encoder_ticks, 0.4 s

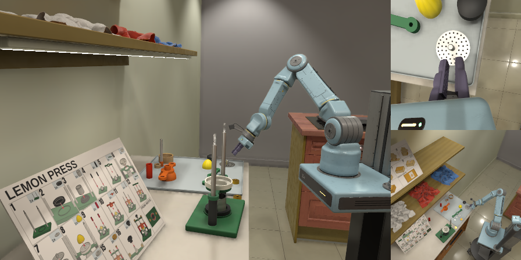R joints 81 49 47 132 7 -17 125, 450 -251 66, 64 5 -76, 7 -100 -1, 12. Torso joints 596. Base. Camera 733 1178 495, -6 -97 -22, -100 6 1
2969,2607,2583,3554,2122,1851,3471,12,596,0,0,2048

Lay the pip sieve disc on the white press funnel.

2953,2610,2577,3546,2130,1846,3473,25,596,0,0,2048
